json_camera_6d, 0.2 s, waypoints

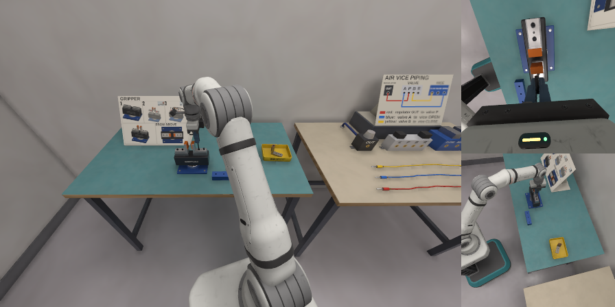R -164 -67 816, 0 75 66, 1 -66 75, 4. Base. Head -17 41. Camera 669, 0 -75 -66
{"arm": {"position": [-0.164, -0.067, 0.816], "rotation": [-1.000, 0.000, 0.007, 0.005, -0.661, 0.750], "gripper": 0.004}, "base": [0.000, 0.000, 0.000], "head": [-0.290, 0.722]}

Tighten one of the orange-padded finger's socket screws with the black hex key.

{"arm": {"position": [-0.163, -0.065, 0.817], "rotation": [-0.885, -0.305, 0.353, 0.466, -0.585, 0.664], "gripper": 0.000}, "base": [0.000, 0.000, 0.000], "head": [-0.290, 0.721]}
